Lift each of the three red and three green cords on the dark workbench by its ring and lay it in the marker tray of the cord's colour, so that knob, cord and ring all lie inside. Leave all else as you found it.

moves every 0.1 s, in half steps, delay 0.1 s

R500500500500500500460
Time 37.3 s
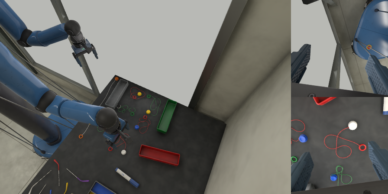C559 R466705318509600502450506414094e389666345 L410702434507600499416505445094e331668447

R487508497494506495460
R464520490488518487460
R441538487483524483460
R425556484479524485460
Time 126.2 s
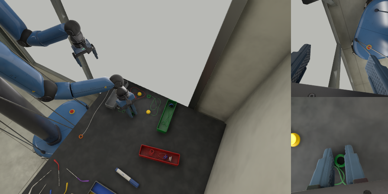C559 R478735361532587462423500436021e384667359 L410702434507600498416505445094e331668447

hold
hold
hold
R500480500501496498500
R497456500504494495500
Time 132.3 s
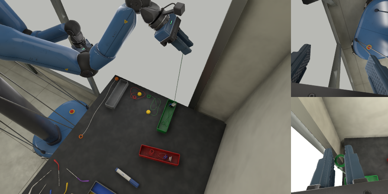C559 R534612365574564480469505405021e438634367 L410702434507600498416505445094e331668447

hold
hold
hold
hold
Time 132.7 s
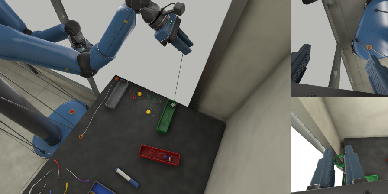C559 R534612366574564480469505405021e438634367 L410702434507600498416505445094e331668447

hold
hold
hold
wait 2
R500526500502496507500
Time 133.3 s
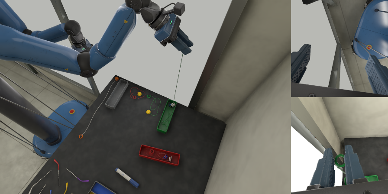C559 R534612366574564480469505405021e438634367 L410702434507600498416505445094e331668447

R498552499504492514500
R496566486504492517500
R492568472505496519500
R486554452506500518500
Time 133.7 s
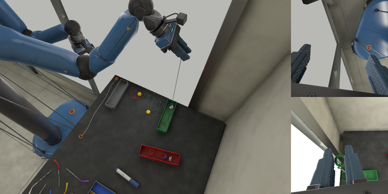C559 R534622364569571484473505404021e437636365 L410702434507600498416505445094e331668447

R480534436507504514500
R478528429505506509500
R480530431504506508500
R485538440504504508500
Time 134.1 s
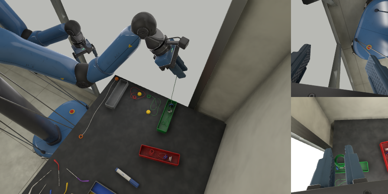C559 R530632352561578486471506405021e435639357 L410702434507600498416505445094e331668447

R489550454502502510500
R490566468501500508500
R492576485501498508500
R490592512503496513500
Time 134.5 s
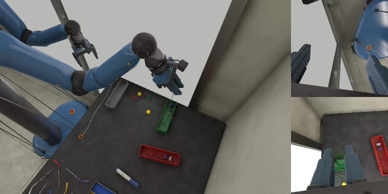C559 R528643341555582487469506405021e432643351 L410702434507600498416505445094e331668447

R491600539504490511500
R502604557505486507500
R518606562503486503500
R537604562504488495500
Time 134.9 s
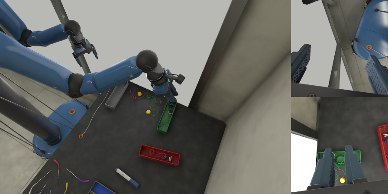C559 R527665348549587492475506403021e426648353 L410702434507600499416505445094e331668447

R549598560505490488500
R546590560506490487500
R534584560506492487500
R512580544505494491500
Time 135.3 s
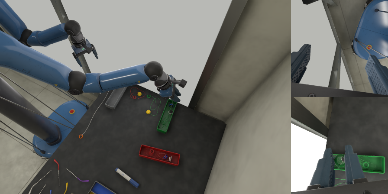C559 R536688361554584499483510402021e425649357 L410702434507600499416505445094e331668447

R492576522504498495500
R472574492503504503500
R457574464504508508500
R449570436501512511500
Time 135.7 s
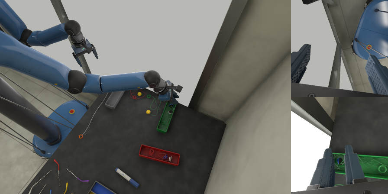C559 R535705366556583502484513402021e422650358 L410702435507600498416505445094e331668447

R449564421498514512500
R460560427501514508500
R473562446500512506500
R485560472499508502500
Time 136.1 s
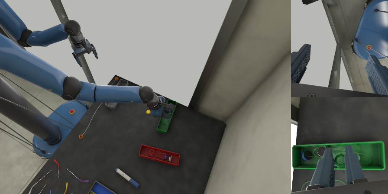C559 R524720351549587498474513404021e417655353 L410702434507600498416505445094e331668447

R495550493
R500528500
hold
hold
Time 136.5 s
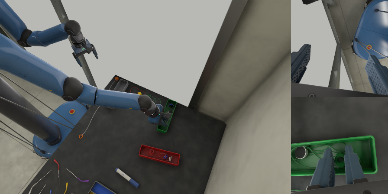C559 R523731348549587496471512405021e418653352 L410702434507600498416505445094e331668447

R497498500
hold
hold
hold
